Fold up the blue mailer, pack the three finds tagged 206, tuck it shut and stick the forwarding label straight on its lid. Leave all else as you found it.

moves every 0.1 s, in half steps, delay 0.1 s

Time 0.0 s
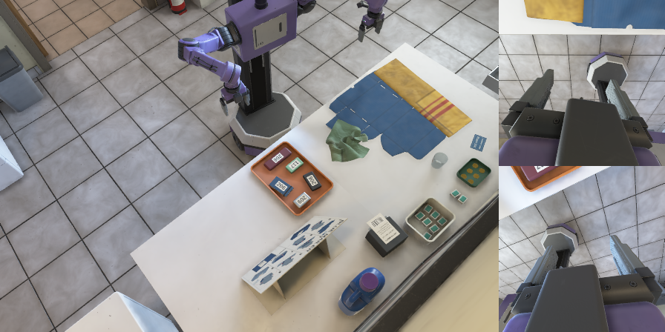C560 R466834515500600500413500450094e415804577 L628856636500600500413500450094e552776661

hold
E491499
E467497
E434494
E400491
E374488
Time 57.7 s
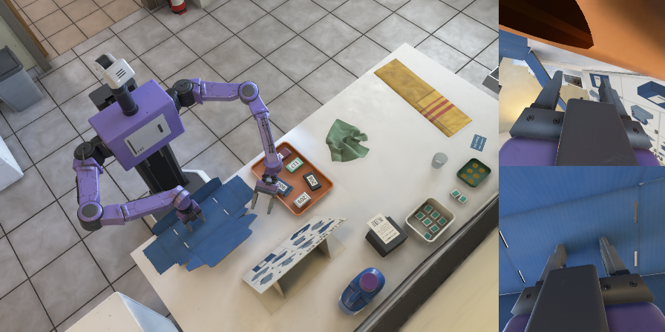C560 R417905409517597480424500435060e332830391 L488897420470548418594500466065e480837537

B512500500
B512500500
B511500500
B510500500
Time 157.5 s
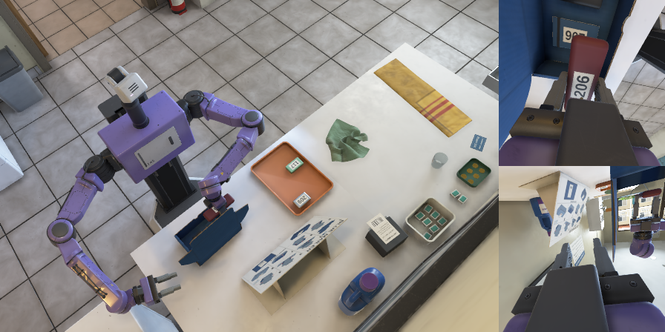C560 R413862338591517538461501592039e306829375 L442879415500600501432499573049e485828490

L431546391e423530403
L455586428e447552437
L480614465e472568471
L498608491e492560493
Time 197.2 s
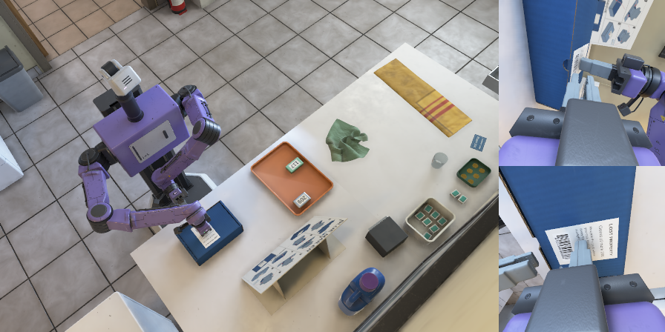C560 R429887394500600500564500423000e345821387 L416881409562526426516403480013e440809470

R475516530e484510493
R493532508
R502532499
R502522499
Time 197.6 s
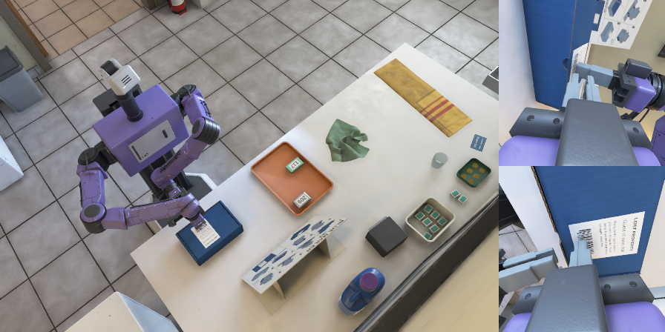C560 R423887401501600500564499423000e341821386 L416881409562526426516403480013e440809470

hold
hold
hold
R492478483504502499510
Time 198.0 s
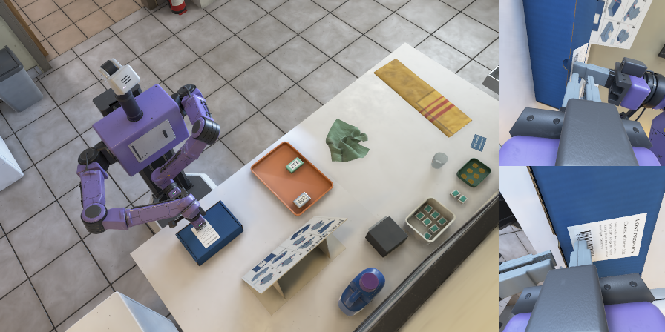C560 R423888401501600499564499423000e341822386 L416881409562525426516403480013e440809470

R483446465506504495519 L501496502500500500505
R461428439511508488500e423486484 L497474515
R440434425516510485514e398498482 L493446533500500500521
R424448415519512482500e384512483 L501426543
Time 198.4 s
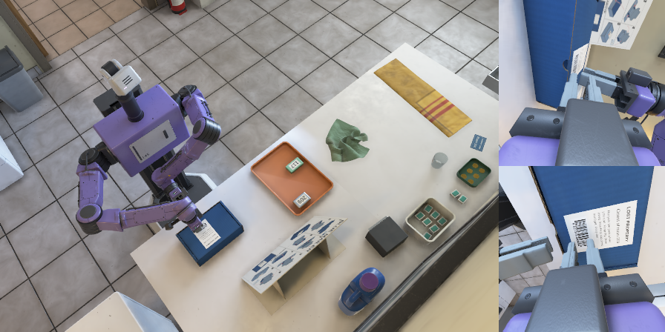C560 R421883397502600502563500422019e335819384 L417881409562526426516403480018e440808470

R422452412519512482513e387516490 L514418543500500500521
R423454410519512482500 L524418540
R424454412517512483514 L526422536
R424454412517514483500 L520446525
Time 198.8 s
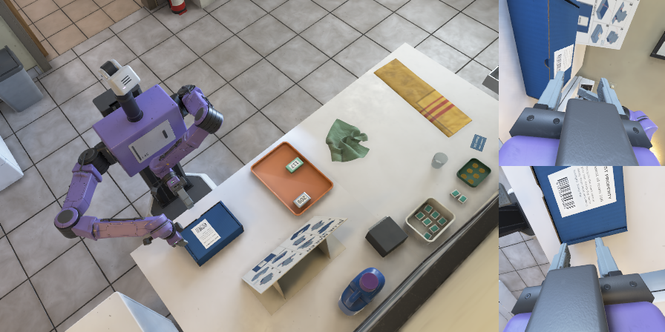C560 R408874383514598512557502418046e315822382 L417868416561526425516403480060e445798478

R427456418517512483500
R447468440511510488500
L499500498
hold
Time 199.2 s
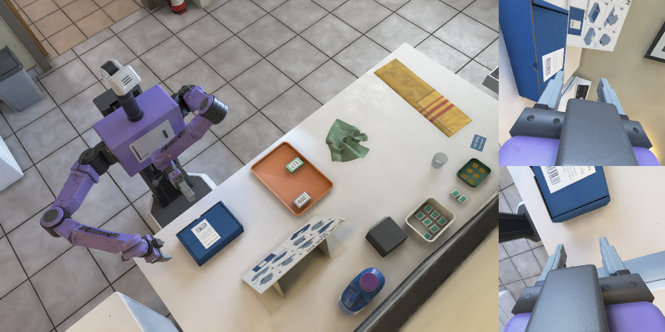C560 R394865366526594522551506414060e302823384 L420860420561526425517403480060e449794483

hold
hold
hold
hold
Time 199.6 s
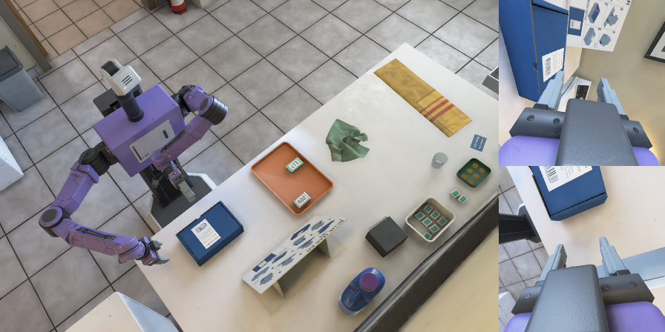C560 R394864366526594522550506414060e302823384 L420860420562526426517403480060e448794483

hold
L500500500
L500500500
R500500500
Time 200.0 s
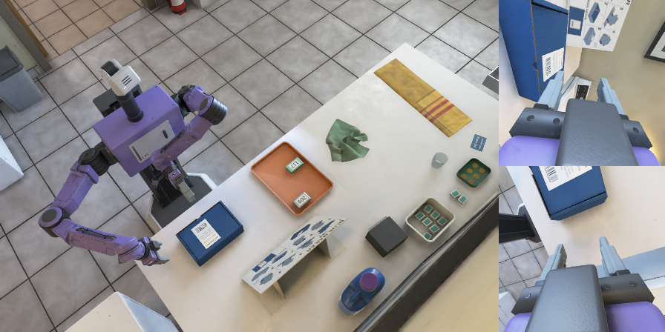C560 R394865365526594522550506414060e302823384 L420860420562526426516403480060e448794483

hold
hold
hold
hold
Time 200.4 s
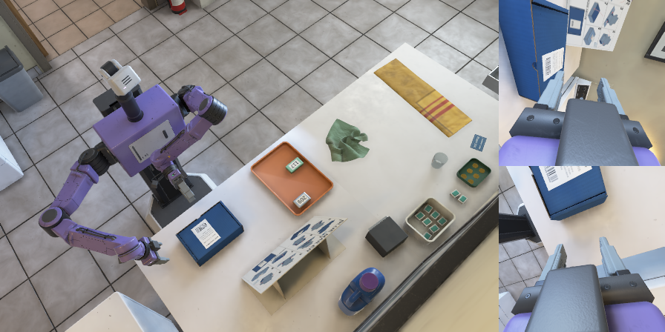C560 R394865365526594521550506414060e302823384 L420860420562526426516403480060e448794483

hold
hold
hold
hold
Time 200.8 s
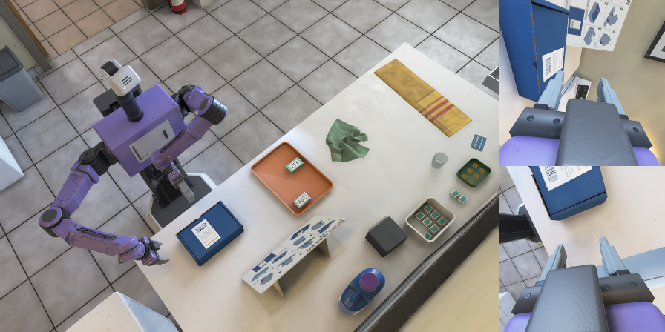C560 R394865365526594521550506414060e302823384 L420860420562526426516403480060e448794483

hold
hold
hold
hold
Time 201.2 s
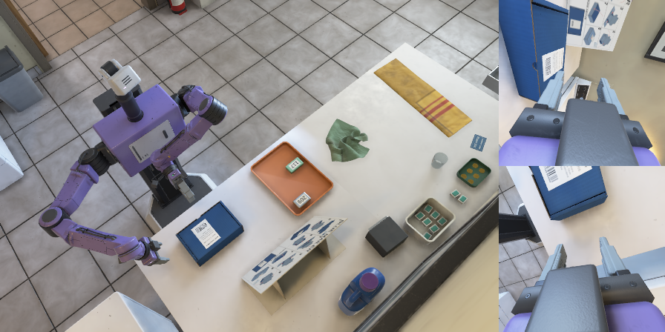C560 R394865365526594521550506414060e302823384 L420860420562526426516403480060e448794483

done
